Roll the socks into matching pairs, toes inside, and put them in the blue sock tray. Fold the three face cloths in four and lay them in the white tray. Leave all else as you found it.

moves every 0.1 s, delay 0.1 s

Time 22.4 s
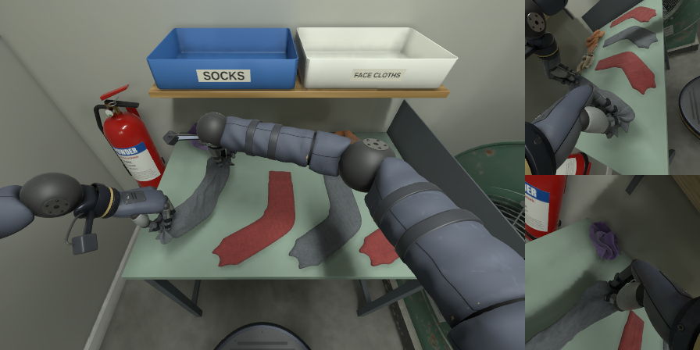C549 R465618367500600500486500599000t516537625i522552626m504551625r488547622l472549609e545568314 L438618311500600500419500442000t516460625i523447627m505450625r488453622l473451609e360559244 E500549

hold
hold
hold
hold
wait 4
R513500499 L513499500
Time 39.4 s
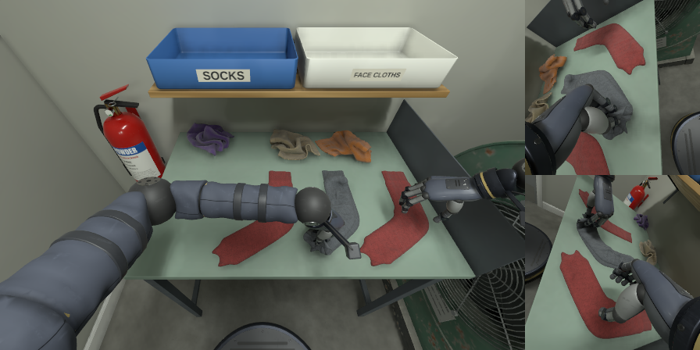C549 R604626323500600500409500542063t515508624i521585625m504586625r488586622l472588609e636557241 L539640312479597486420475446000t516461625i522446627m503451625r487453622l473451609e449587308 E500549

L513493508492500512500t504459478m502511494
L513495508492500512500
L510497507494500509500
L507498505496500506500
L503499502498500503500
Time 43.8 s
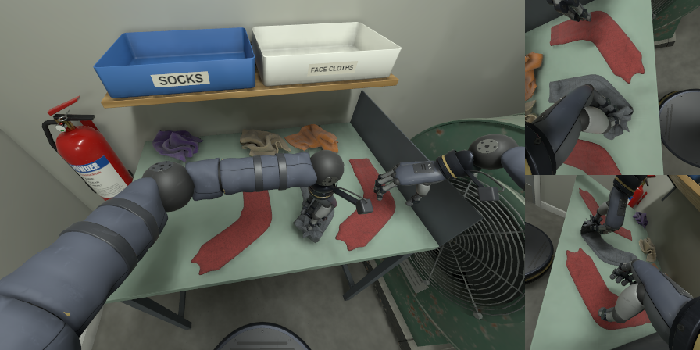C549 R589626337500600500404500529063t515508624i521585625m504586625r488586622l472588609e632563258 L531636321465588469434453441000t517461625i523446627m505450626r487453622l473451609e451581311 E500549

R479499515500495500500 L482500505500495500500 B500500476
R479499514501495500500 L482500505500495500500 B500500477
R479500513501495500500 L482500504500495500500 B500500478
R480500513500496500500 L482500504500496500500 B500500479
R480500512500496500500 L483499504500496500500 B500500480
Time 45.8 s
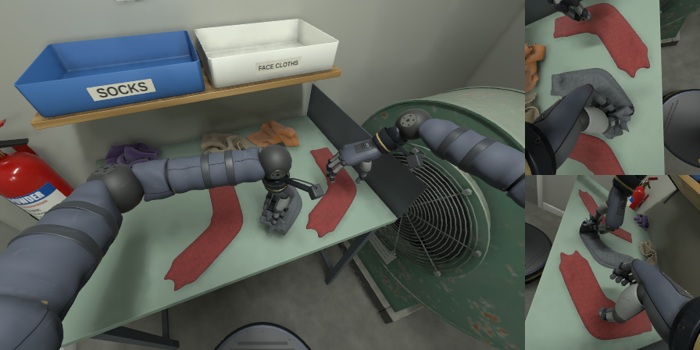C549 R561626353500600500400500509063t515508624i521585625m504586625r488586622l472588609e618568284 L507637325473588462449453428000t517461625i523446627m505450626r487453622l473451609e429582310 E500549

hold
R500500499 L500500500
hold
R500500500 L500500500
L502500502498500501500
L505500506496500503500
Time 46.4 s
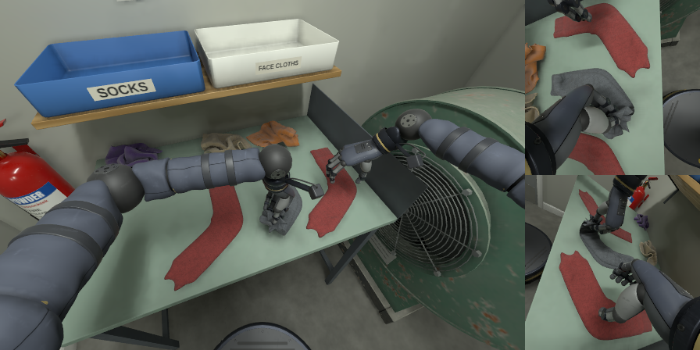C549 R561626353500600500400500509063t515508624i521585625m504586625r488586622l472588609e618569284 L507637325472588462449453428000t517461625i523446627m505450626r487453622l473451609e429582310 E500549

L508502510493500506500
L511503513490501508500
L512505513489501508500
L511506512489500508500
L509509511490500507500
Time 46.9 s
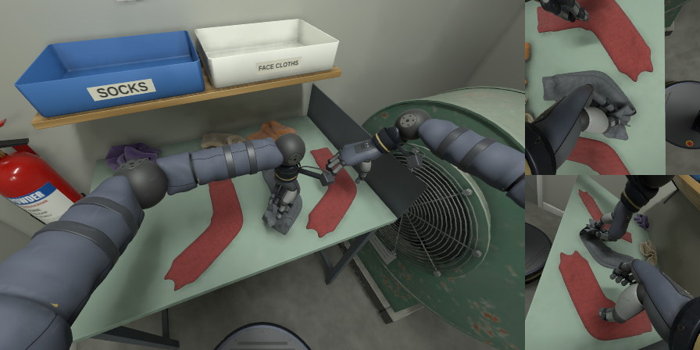C549 R561626353500600500400500509063t515508624i521585625m504586625r488586622l472588609e618569284 L512638331462577448455436438000t517461625i523446627m505450626r487453622l473451609e446580311 E500549

L507511510491500506500
L505511508493500505500
L504509505495500504500
L502506503
L500502501499500501500
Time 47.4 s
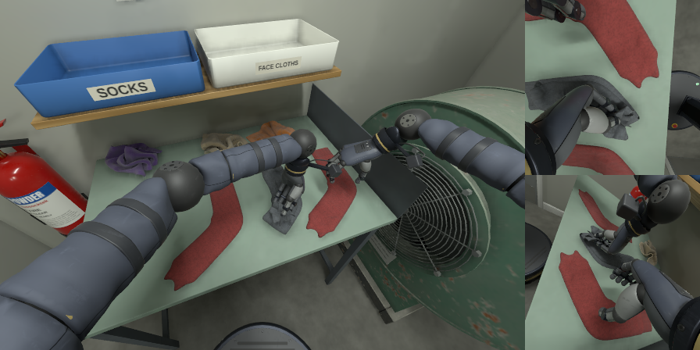C549 R561626353500600500400500509063t515508624i521585625m504586625r488586622l472588609e618569284 L515643334455565438462424448000t517461625i523446627m505450626r487453622l473451609e460580309 E500549

hold
hold
L501499501501500500500
L502498501t502469485i497517493m499504496r499494501l497494502
L502498501501500499500t499501498i499490501m498481501r498474503l495478503
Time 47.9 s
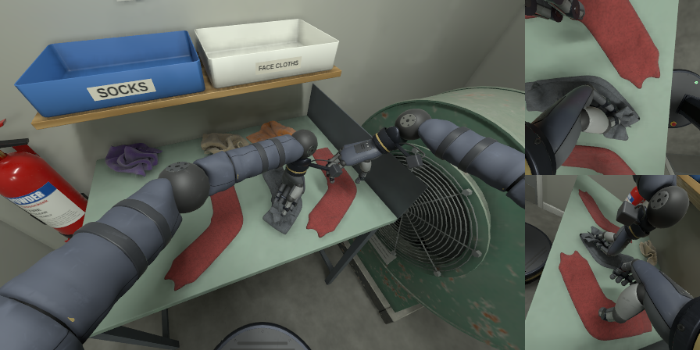C549 R561626353500600500400500509063t515508624i521585625m504586625r488586622l472588609e618569284 L515643335455565438462424448000t517461625i523446627m505450626r487453622l473451609e461580309 E500549

L501498502t498533500i500468500m499465501r499459501l497463500
L500498502501500499500t499543500i499466499m500463501l501467498
L501498502t499540499i499473498m501474499r502481498l502478496
L501498502501500500500t500518498i499482497m501480497r502487497l502487496
L501500502501500500500t500505499i500484497m500482497r502488497l502493497
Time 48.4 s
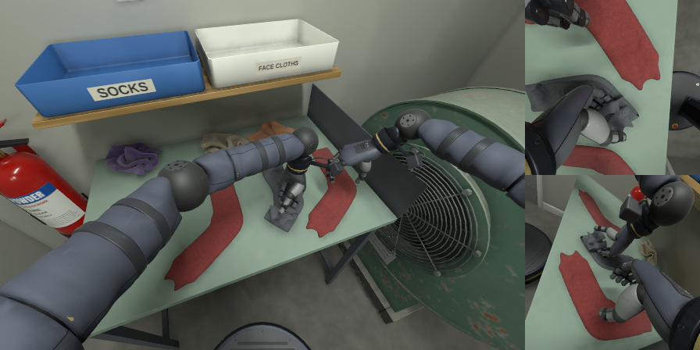C549 R561626353500600500400500509063t515508624i521585625m504586625r488586622l472588609e618569284 L516641336456566439461425447069t515499625i521415627m504416626r487413623l470411609e461579310 E500549

L501501503i500485497m500484497r501489497
L501502503501500499500i500487497m500486498r501492498
L500501502503500498500i500488498
L500499502505500496500m500490500r500497500l501500500
L499497502508500493500m500493501l500499500
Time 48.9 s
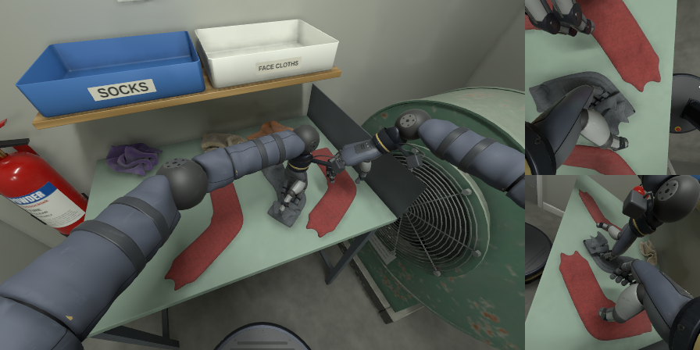C549 R561626353500600500400500509063t515508624i521585625m504586625r488586622l472588609e618569284 L517639337458571444458430442085t515501624i521403624m504401623r488400620l472405607e458579310 E500549

L499495500511500491500m500496501r499502501l501500500
L499493499513499491500i500498500m500500501r499505501
L499492498513499491500i500504501m500505501e469497503
L498492498513500491500i500508502m500508501e471497502
L498493498512500490500l499499500
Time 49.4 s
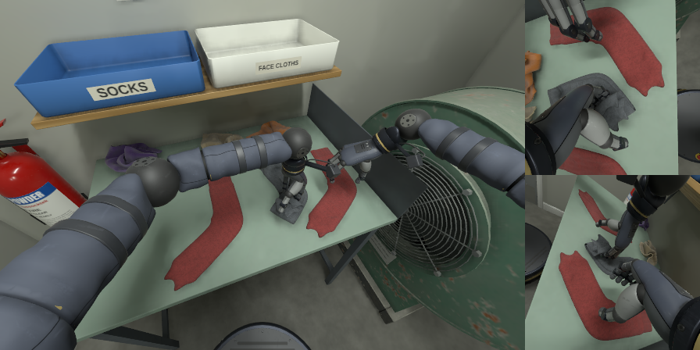C549 R561626353500600500400500509063t515508624i521585625m504586625r488586622l472588609e618569284 L517637337470587460449450430087t515501624i521400624m504400625r487404621l473405607e442579312 E500549

L498494497512500490500m500504500
L497495497513500490500i500502500
L497496496513500491500
L497496495512500491500
L496496495512500490500
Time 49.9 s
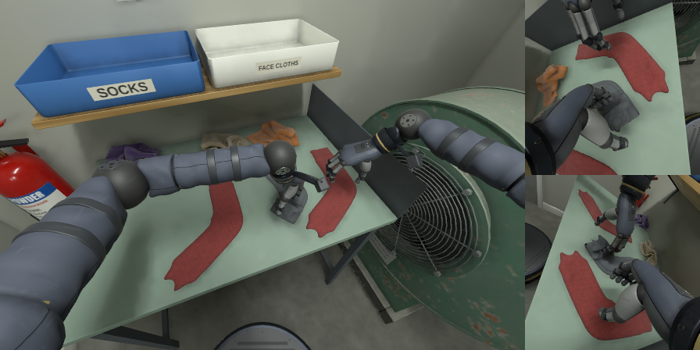C549 R561626353500600500400500509063t515508624i521585625m504586625r488586622l472588609e618569284 L516634337487598482443478421081t515501624i521406625m504405625r487404621l472404607e428581310 E500549

L496497495512500491500
L496498495510500493500
L498499496507500495500
L499500498504500497500
hold
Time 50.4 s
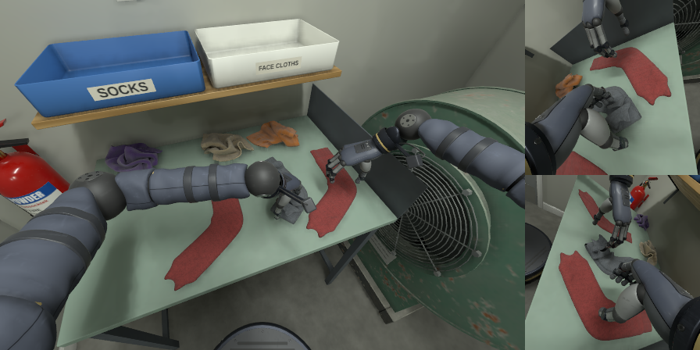C549 R561626353500600500400500509063t515508624i521585625m504586625r488586622l472588609e618569284 L515633335500600500441500419081t515501624i521406625m504405625r487404621l472404607e420585306 E500549

hold
hold
L499500501503500498500
L498501501507500495500
L497503501510500492500
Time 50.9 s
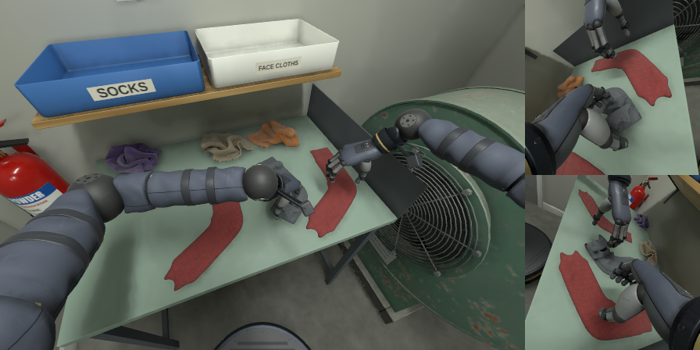C549 R561626353500600500400500509063t515508624i521585625m504586625r488586622l472588609e618569284 L515633335504600505441506419081t515501624i521406625m504405625r487404621l472404607e418587305 E500549

L498504502513500490500
L498506502515500489500
L498508501515500489500e485521481
L500511502514500489500
L502512503514500490500
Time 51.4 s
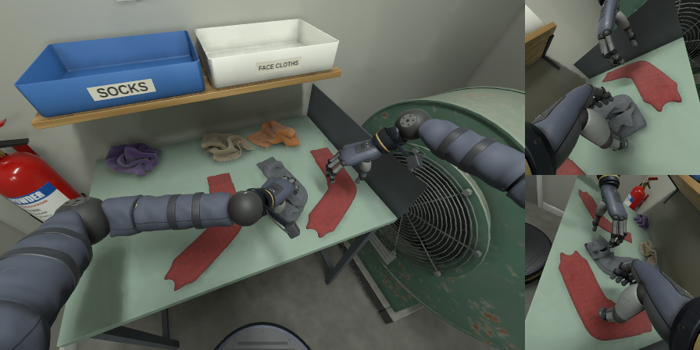C549 R561626353500600500400500509063t515508624i521585625m504586625r488586622l472588609e618569284 L515636337520594528445534424081t515501624i521406625m504405625r487404621l472404607e410597296 E500549

L505509506510500494500
L507504510504500497500
L511501514501500499500
L512500516
L512498516498500502500
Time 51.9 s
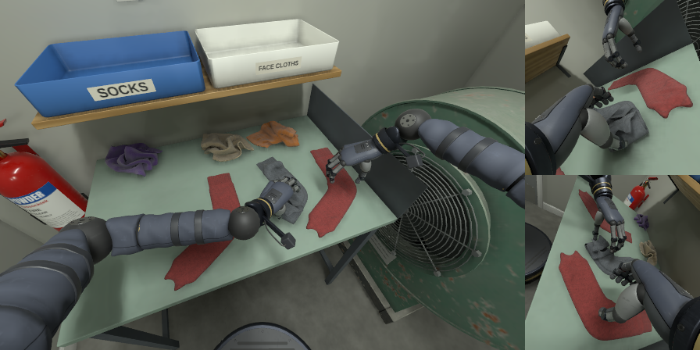C549 R561626353500600500400500509063t515508624i521585625m504586625r488586622l472588609e618569284 L519639343528588538448547429081t515501624i521406625m504405625r487405621l472404607e413602294 E500549

L511497516496500503500
L511496516495500503500e516484517
L512497515495500504500
L512498515495500504500
L511500515494500505500
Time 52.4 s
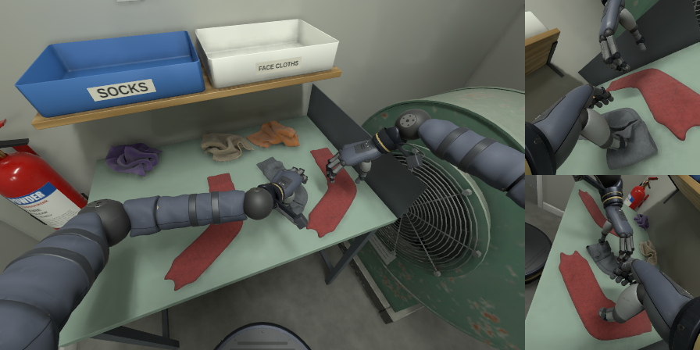C549 R561627353500600500400500509063t515508624i521585625m504586625r488586622l472588609e618569284 L525638351522592531445538425081t515501624i521406625m504405625r487405621l472404607e422595302 E500549

L511503516493500505500
L511505516493500505500
L512507516493500505500
L512506515493500506500
L508501511492500506500
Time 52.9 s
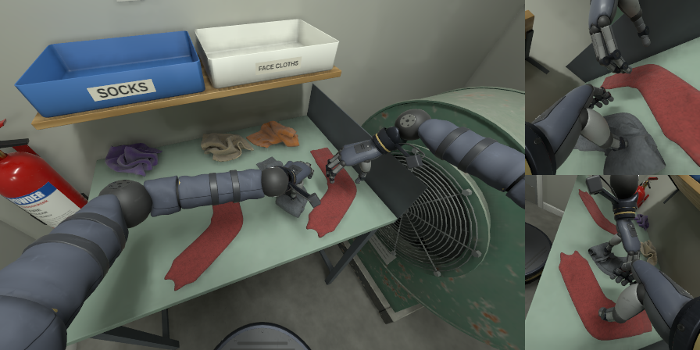C549 R561627353500600500400500509063t515508624i521585625m504586625r488586622l472588609e618569284 L531641360512598517442521421081t515501624i521406625m504405625r487405621l472404607e435588308 E500549

L504495506492500505500
L502490503494500504500e511483508
L500489501496500503500
L500492500498500502500
hold
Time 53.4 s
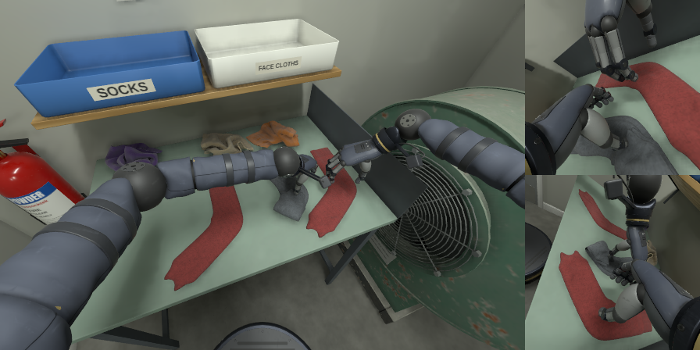C549 R561626353500600500400500509063t515508624i521585625m504586625r488586622l472588609e618569284 L532637361505600507441509420081t515501624i521406625m504405625r487405621l472404607e439581311 E500549

hold
hold
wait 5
L499500499
L496500497499499501500t500505500i500495500m500496500r500496500l500496498
L493500494497497502500
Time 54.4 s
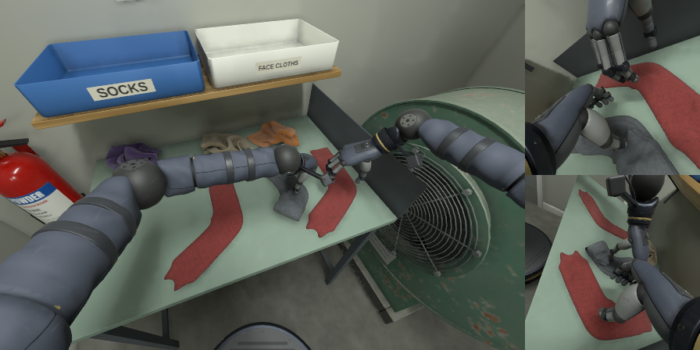C549 R561626353500600500400500509063t515508624i521585625m504586625r488586622l472588609e618569284 L532637360505600507442508419083t515502624i521405625m504405625r487404621l472403606e439581311 E500549

L490499492495496503500m500496500
L488499490494495503500t500501500
L487500489494494503500
L488501490494494504500
L490500491494494504500
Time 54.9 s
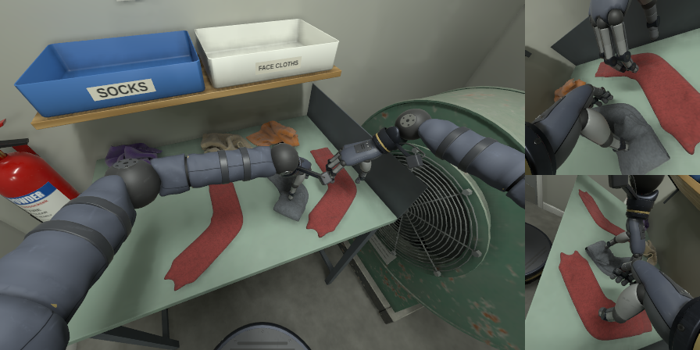C549 R561626353500600500400500509063t515508624i521585625m504586625r488586622l472588609e618569284 L525638355498600496451495413091t515506624i521401625m504401625r487401621l472401605e436580311 E500549

L493500491494495504500
L495504492494497504500
L496508493493498504500
L496512493493499504500
L496514492494500503500
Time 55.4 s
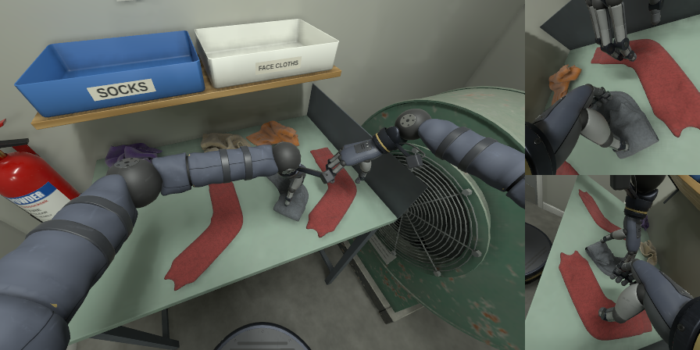C549 R561626353500600500400500509063t515508624i521585625m504586625r488586622l472588609e618569284 L522641350492599485455483412091t515506624i521401625m504401625r487401621l472401605e438580311 E500549

L495512491
L495508489
L493503487e490500499
L492501486501500500500e488499499
L492500485e487500499
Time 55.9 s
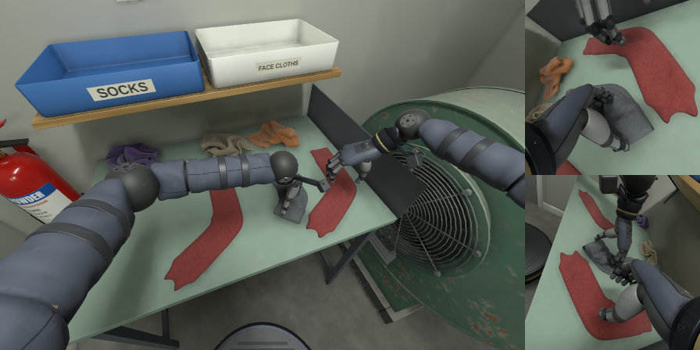C549 R561627353500600500400500509063t515508624i521585625m504586625r488586622l472588609e618569284 L519644344491598483455481413091t515506624i521401625m504401625r487401621l472401605e434582310 E500549

L492501485501500499500
L492501485502500499500
L492501485503500499500
L493501485503500499500
L492502485502500498500
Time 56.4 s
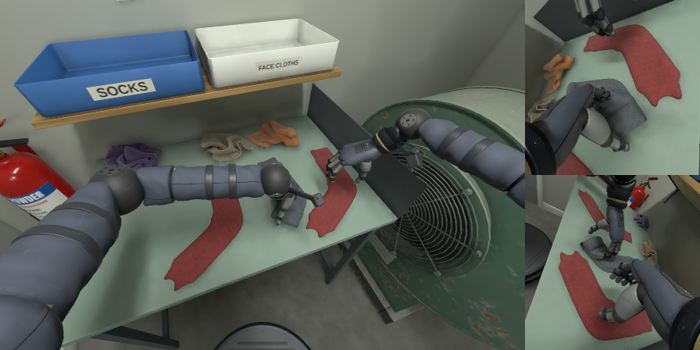C549 R561626353500600500400500509063t515508624i521585625m504586625r488586622l472588609e618569284 L515644337493599487455485412091t515506624i521401625m504401625r487401621l472401605e427584309 E500549

L492502485502500498500
L492502485503500499500
L493501485503500499500
L493502485503500498500
L492502485503500498500
